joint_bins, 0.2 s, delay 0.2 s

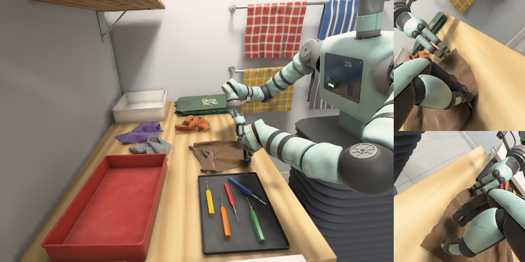R joints 32 40 -24 113 107 -102 -13, 405 -134 820, 1 0 -100, -6 100 0, 32, tips 13 17 104, 18 62 106, 3 61 105. L joints 61 48 -70 108 95 -46 -14, 410 18 800, 0 -14 -99, -2 99 -14, 0, tips 11 -43 103, 19 -39 104, 6 -43 105. Torso joints 210. Base. Camera 619 715 1258, -4 -90 -43, -100 6 -5

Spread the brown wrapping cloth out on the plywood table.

128 127 128 127 127 128 127 100 128 128 128 128 128 128 128 128 128 128 128 128 128 128 128 128 0 128 128 128 128 128 128 128 128 128 128 128 128 128
